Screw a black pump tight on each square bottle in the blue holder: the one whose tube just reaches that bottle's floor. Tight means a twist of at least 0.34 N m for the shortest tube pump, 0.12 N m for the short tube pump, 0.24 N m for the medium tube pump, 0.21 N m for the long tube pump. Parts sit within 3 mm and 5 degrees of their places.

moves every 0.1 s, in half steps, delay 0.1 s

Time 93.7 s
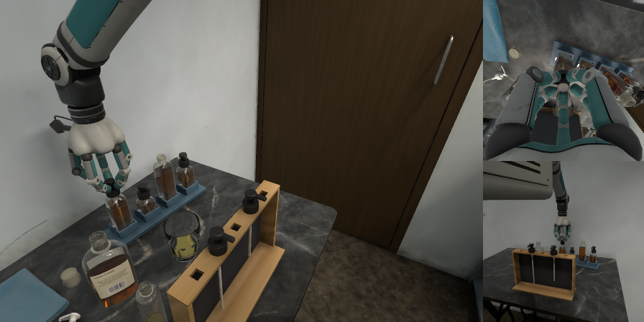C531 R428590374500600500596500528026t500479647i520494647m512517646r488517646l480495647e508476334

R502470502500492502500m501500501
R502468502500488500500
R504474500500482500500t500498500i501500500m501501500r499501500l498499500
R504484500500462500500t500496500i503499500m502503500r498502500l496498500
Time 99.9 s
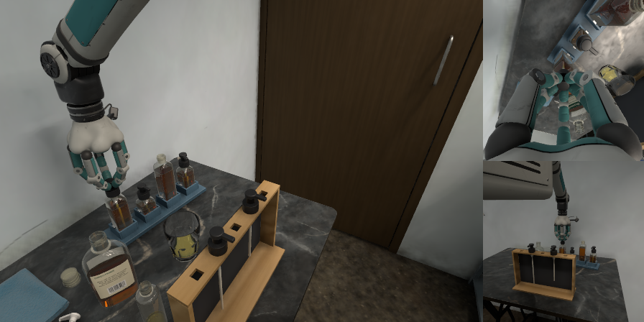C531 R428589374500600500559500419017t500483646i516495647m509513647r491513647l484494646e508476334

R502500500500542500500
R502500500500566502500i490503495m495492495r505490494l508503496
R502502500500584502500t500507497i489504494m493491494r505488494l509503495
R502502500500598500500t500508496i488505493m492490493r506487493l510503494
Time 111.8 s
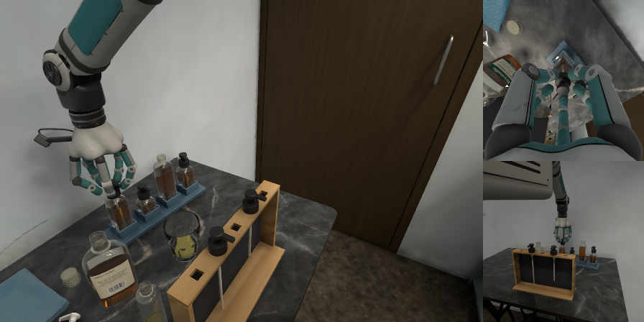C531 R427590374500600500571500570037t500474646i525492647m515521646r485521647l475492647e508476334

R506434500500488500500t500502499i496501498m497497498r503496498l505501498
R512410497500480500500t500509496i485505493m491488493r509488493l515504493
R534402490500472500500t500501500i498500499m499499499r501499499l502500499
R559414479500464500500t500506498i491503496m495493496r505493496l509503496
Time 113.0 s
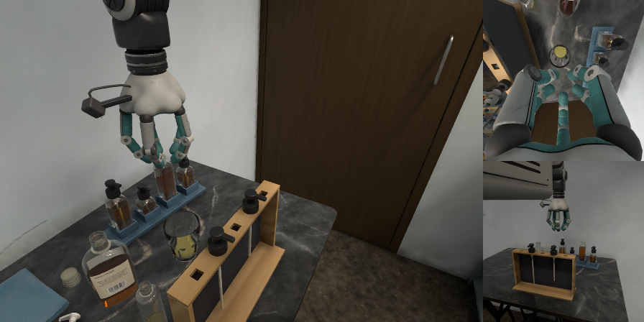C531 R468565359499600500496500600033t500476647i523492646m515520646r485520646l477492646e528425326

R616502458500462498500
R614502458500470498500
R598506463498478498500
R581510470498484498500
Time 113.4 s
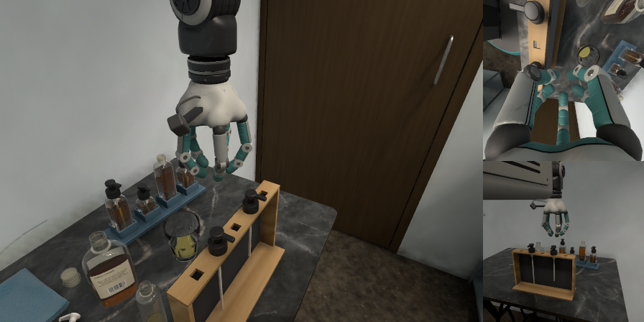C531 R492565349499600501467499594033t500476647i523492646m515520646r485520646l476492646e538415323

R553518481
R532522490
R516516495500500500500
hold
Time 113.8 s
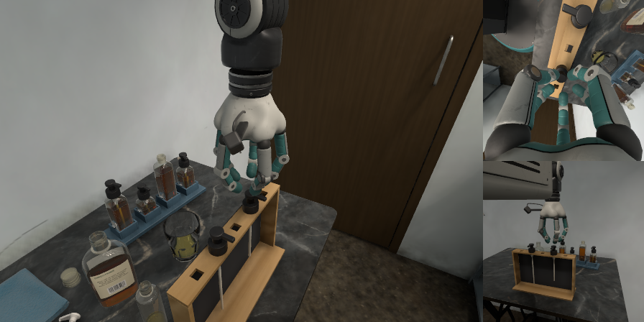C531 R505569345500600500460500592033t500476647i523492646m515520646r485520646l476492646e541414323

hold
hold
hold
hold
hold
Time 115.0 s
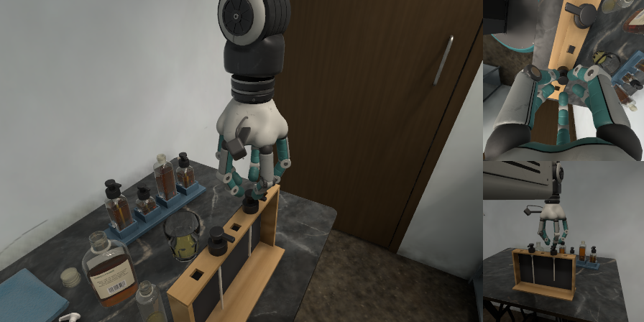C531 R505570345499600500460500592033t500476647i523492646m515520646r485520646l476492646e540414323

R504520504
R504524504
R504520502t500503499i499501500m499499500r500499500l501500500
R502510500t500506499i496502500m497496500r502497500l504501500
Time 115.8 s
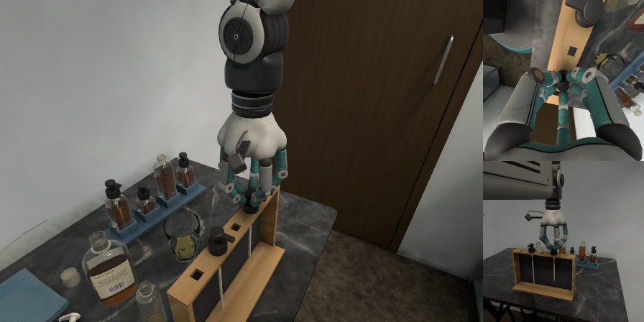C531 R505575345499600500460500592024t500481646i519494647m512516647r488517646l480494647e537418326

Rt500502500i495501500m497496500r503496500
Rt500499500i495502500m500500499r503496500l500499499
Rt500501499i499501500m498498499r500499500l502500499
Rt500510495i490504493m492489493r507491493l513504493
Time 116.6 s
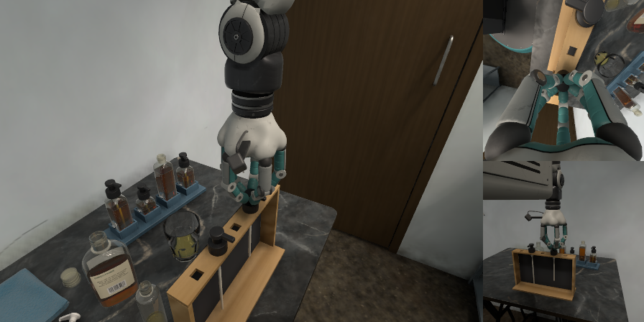C531 R505575345499600500460500592015t500485646i514495645m509512646r490513646l484496646e537418326

Rt500514492i482506489m488483488r512484488l519505489
hold
hold
R502482502
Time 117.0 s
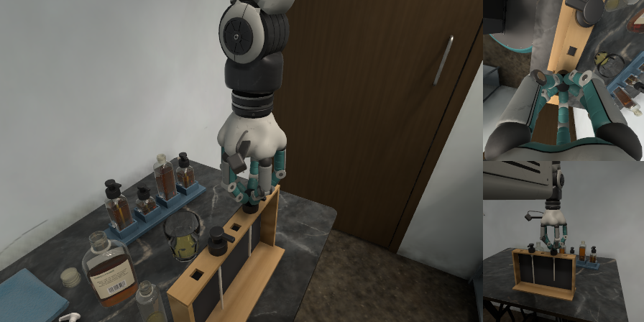C531 R505575345499600500460500592016t500485646i514495646m509512646r490514646l484496646e537418326

R504460502500498500500
R504432500500492500500
R504412500500486500500
R502400500500470500500t500516491i481507487m487482486r513483487l521505487
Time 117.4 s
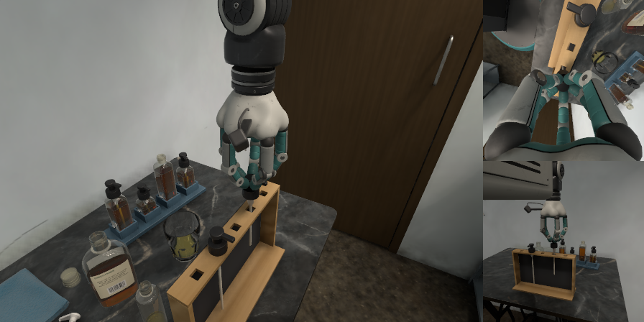C531 R505562345499600500455500589016t500485646i514495646m509512646r490514646l484496646e546409320

R504400500500452500500t500518490i478508485m485480484r514480485l524506485
R504400502500434500500t500520488i476509482m484478482r516478482l526506483
R500402504500418498500t500521487i474509481m483477480r517477481l527507481
R487412515500406498500
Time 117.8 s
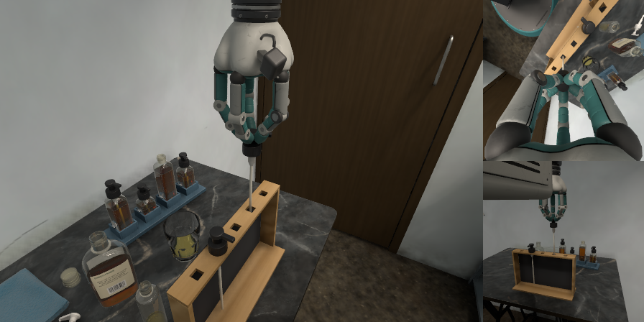C531 R505541345499600500419499559015t500485646i514495646m509512646r490513646l484496646e561400311

R475426527500400500500
R456452548500398500500
R437478567500398500500
R426496578500398500500
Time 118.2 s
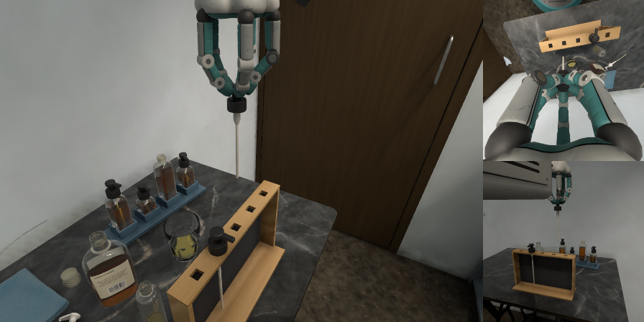C531 R496530355500600500401500488015t500485646i513495646m509512646r490513646l484496646e560401312

R424500580502400500500
R424500580502400500500
R426498578500398502500
R426498578500398502500
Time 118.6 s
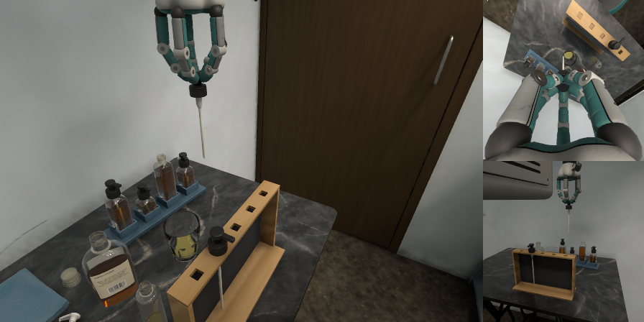C531 R478530372500600499435500424015t500485646i513495646m509512646r490513646l484496646e547410323

R422498584502400502500
R416498588502402502500
R416500586502416502500
R422502580502432502500
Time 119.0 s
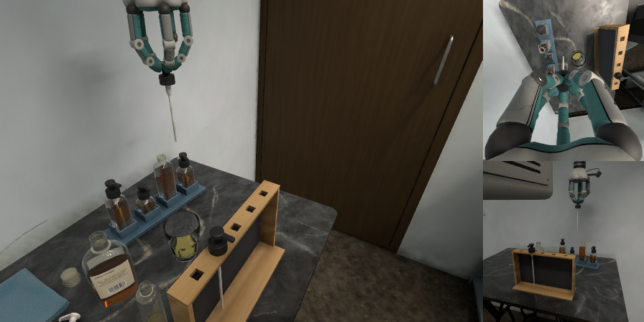C531 R460530390500600499500499400015t500485646i513495646m509512646r490513646l484496646e534424335

R437522565500450502500
R456546548500464502500
R475556529502478502500
R493546510
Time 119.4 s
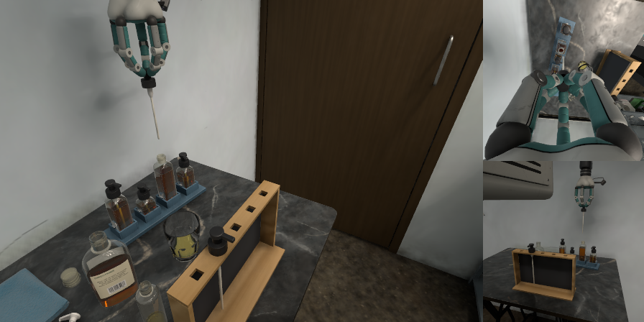C531 R450537401501600499528499404015t500485646i513495646m509512646r490513646l484496646e527438342

R500526500t500520487i476508482m484478482r517478481l526506483
Rt500515491i483506488m488483488r513484487l519504489
hold
hold
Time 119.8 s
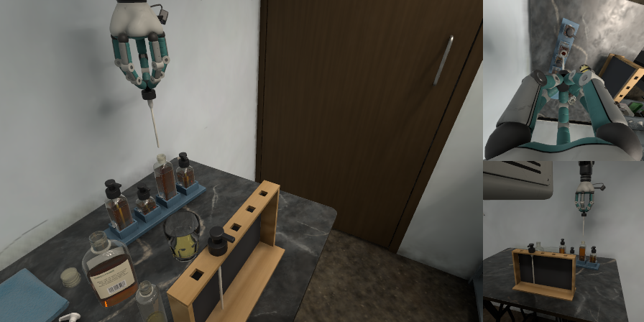C531 R449542401500600500529500404016t500485646i514495646m509513646r490514646l484496646e525442343

hold
R504508502
R504520502
R502536502
R502550502
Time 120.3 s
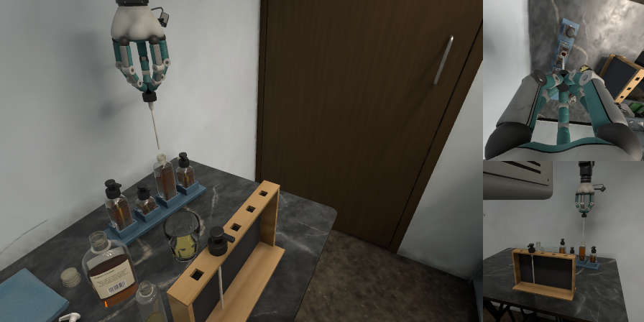C531 R449546402500600500529500404016t500485646i514495646m509513646r490514646l484496646e524445344

R502562502
R504568500
R504568500
R504562498
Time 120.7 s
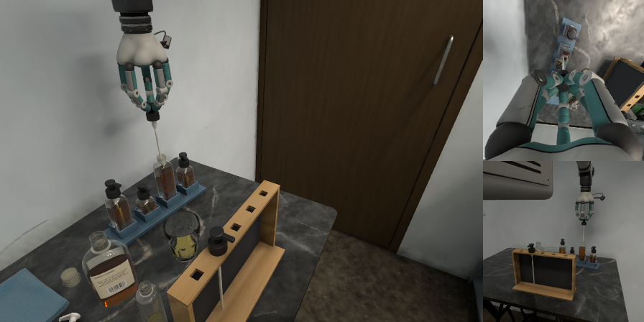C531 R449558402500600500529500404016t500485646i514495646m509513646r490514646l484496646e522450345

R504546498
R504528500
R504510500
R504502500
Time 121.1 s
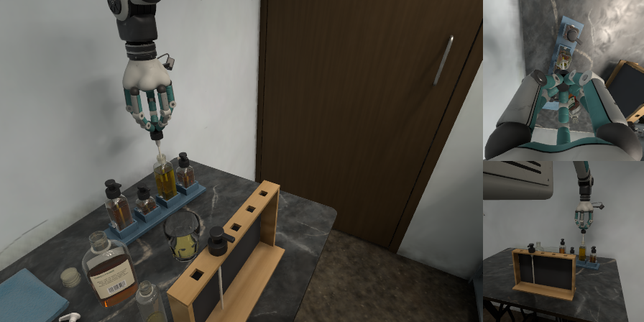C531 R449569402500600500529500404016t500485646i514495646m509513646r490514646l484496646e520456347

hold
hold
hold
R502510500
R504524500
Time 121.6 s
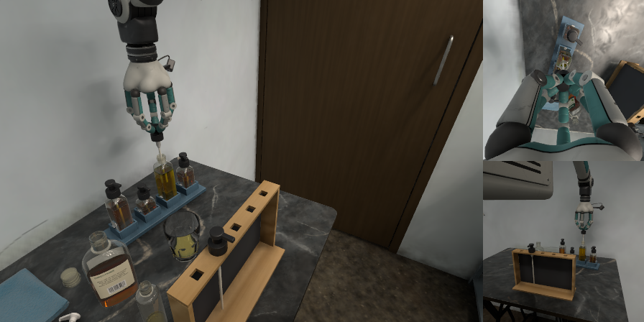C531 R449569402500600500529500404016t500485646i514495646m509513646r490514646l484496646e520457347

R504538500
R504542500
R504538498
R502528500
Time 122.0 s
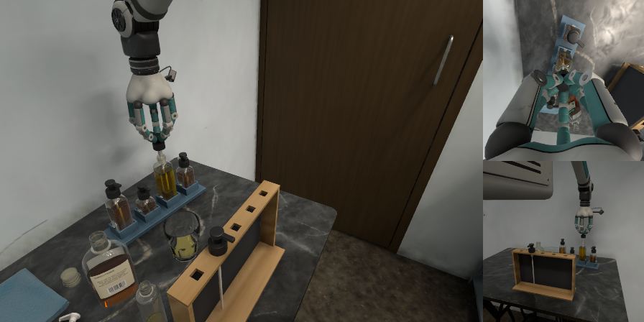C531 R450577402500600500529500404016t500485646i514495646m509513646r490514646l484496646e519461348

R502520500
R504514500
R504512500
R504512500
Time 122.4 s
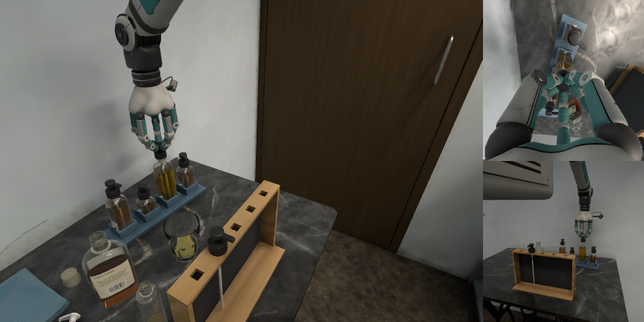C531 R450582402500600500529500404016t500485646i514495646m509513646r490514646l484496646e518466348

hold
Rt499516490i482507488m487482486r514482485l521503488
Rt499518489i479508486m486480484r515480483l523504486
Rt499520487i477509484m484478482r517478481l526505484
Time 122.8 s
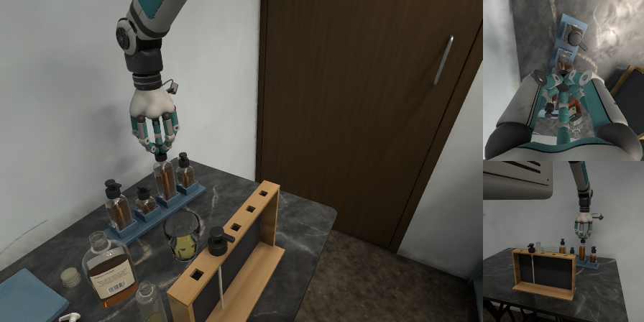C531 R449583402500600500529500404016t500485646i514495645m509513646r490514646l484496646e518466348

R504502500500502500500t499519488i478508484m485479483r516479482l525505484
R504500500500518500500t499516490i481507488m487482487r514482485l521504488
R504500500500540500500t499514492i484506490m489484489r512484488l518503490
R504500500500562500500t499513492i486506491m490486490r511486489l516502491
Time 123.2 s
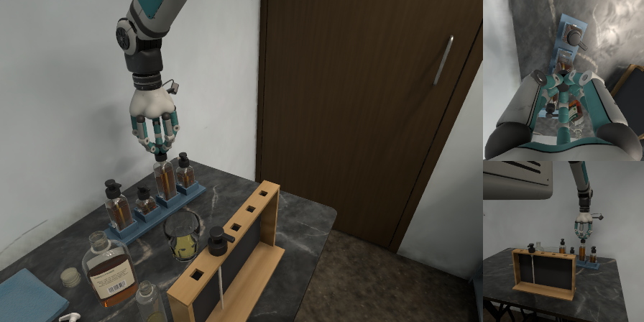C531 R449583402500600500520500402016t500485646i514495646m509512646r490514646l484496646e518466348

R504500500500570500500t499512493i487505492m491487491r510487490l515501492
R506496498t499511494i488505493m491488492r510487491l513501493
R508490496500506500500t499511494i489505494m492489493r509488492l513501494
R506486498500490500500t499509495i492504495m493491494r508490493l510500495
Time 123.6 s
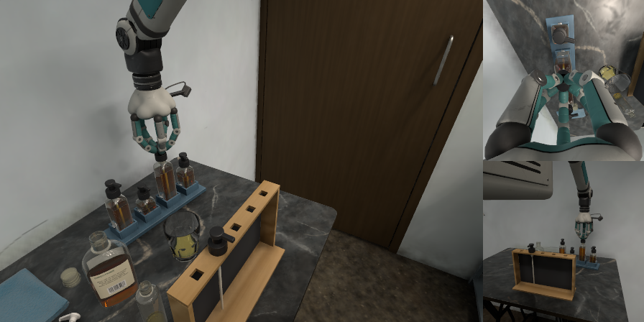C531 R450583402500600500485500401016t500485646i514495646m509513646r490514646l484495646e518466348

R504484500500490500500t499508496i493504496m495493496r507492494l509500496
R500490502498494500500i494503497r506492495l508499497
R498496502t499508496i493503496r507492495l508500496
R500506502500502500500t499508496i494503497m495493496r506493495
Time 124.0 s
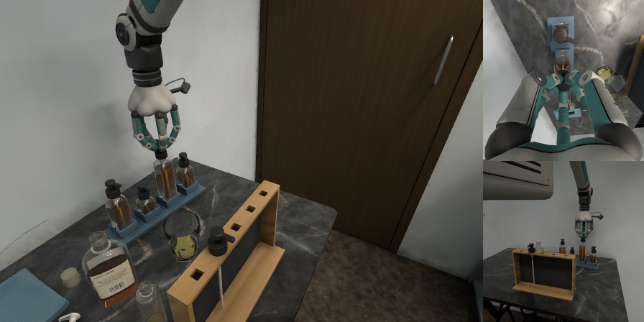C531 R450581401500600500491500400017t500484647i515495646m510513647r490514646l483495647e519464348

R502510500500506500500
R502506500500520502500
R502502500500538502500
R504502500500560500500
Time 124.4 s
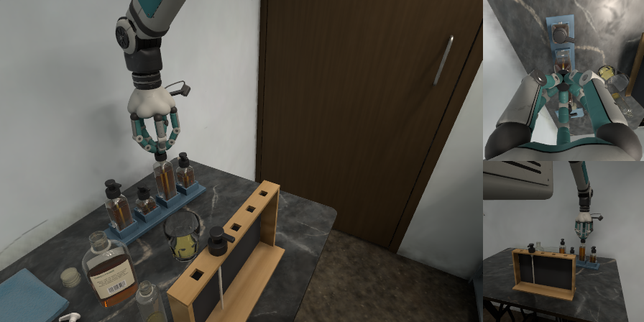C531 R449583402499600500481500402017t500484647i515495646m510513647r490514646l483495646e518466348

R504502500500580500500
R504502498500594500500t499509495i492504495m494492495r507491494l509500496
R504502498500604500500i491504494m493491494r508490493l511500495
R504502498498608500500t499510494i490504494
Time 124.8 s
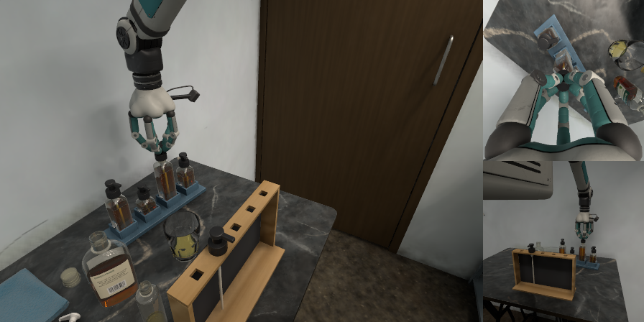C531 R450583402499600500435500424017t500484647i515495646m510513647r490514646l483495646e518466348

R502502498498608500500t499510495
R502502500500608500500t499510495i491504495
R504502498500608500500t499510495
R504502498498608500500
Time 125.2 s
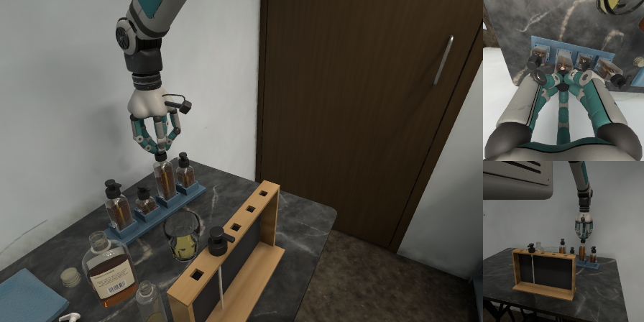C531 R449583401500600500400500493017t500484646i514495646m510513647r490514646l483495646e518466348

R502502500498608500500
R502502500500608500500
R502502500500606500500
R502502500500606500500
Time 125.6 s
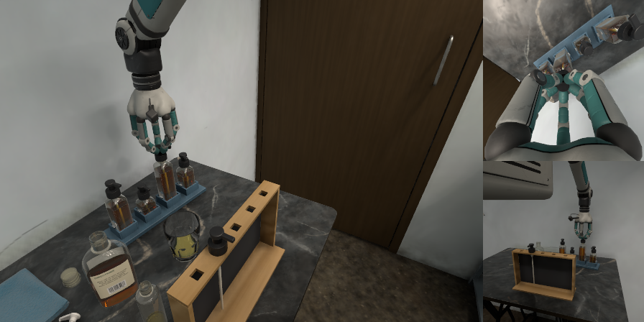C531 R449583401500600500425500567017t500484646i514495646m510513646r490514646l483495646e518466348

R502502500498608500500
R502502500500608500500
R502502500500608500500
R504502500500608502500
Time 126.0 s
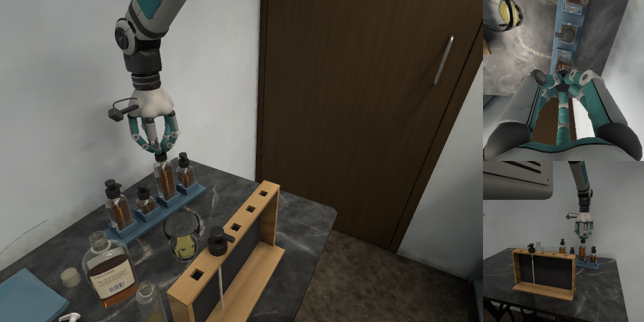C531 R449583401500600500505500600017t500484646i514495646m510513646r490514646l483495646e518467348

R504502500500608502500
R504502500500608500500
R502502500498606500500
R502502500498598500500
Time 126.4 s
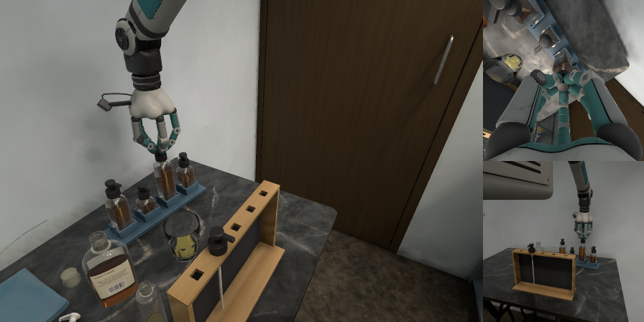C531 R449583402500600500575500567017t500484646i514495646m510513647r490514646l483495646e518467348

R504502500500588500500
R504502500500568500500
R502502500500546500500t499508496i493503496m494493496r506492495l509499496
R502502500500524500500t500503499i498501499m498498499r502497499l503500499
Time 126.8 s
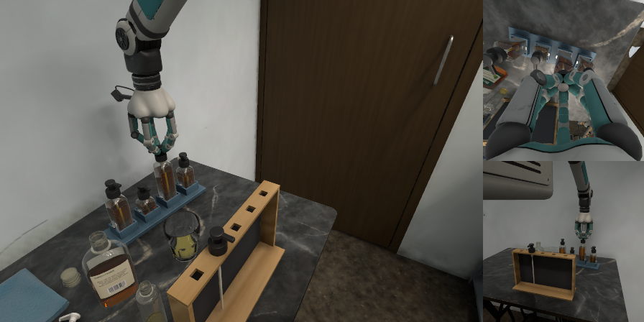C531 R449583402500600500599500515017t500484646i514495646m510513647r490514646l483495646e518467348

Rt500499500i501500500m501500500r500501500l499500500
hold
Rt500499500i501500500m501500500r500500499
Rt500499500m501501500r500500499l499499500
